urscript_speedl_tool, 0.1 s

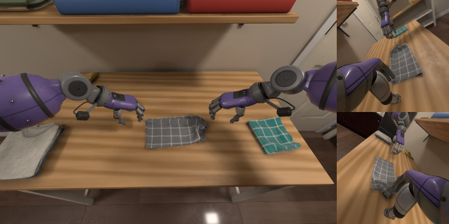R 207 424 307, -2 100 1, -95 -2 30, 54, tips 15 12 124, 21 82 125, 4 82 125, -12 82 121. L -142 435 306, 1 100 0, -93 1 -35, 45, tips 15 -17 125, 21 -77 126, 4 -77 125, -12 -78 122. Base. Head 0 52. Camera 1315, 0 78 62, 100 0 0

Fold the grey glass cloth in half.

speedl(in_tool([-0.080, -0.131, -0.034, 0.00, -0.01, 0.50]), a=5) # right
rq_move(112) # right
set_thumb([0.000, 0.000, 0.000]) # right
set_index([0.000, 0.000, 0.000]) # right
set_middle([0.000, 0.000, 0.000]) # right
set_ring([0.000, 0.000, 0.000]) # right
speedl(in_tool([0.061, -0.122, 0.031, -0.02, -0.01, 0.54]), a=5) # left
rq_move(135) # left
set_thumb([0.000, 0.000, 0.000]) # left
set_index([0.000, 0.000, 0.000]) # left
set_middle([0.000, 0.000, 0.000]) # left
set_ring([0.000, 0.000, 0.000]) # left
set_base([0.000, 0.000, 0.00])
set_head([0.00, 0.00])
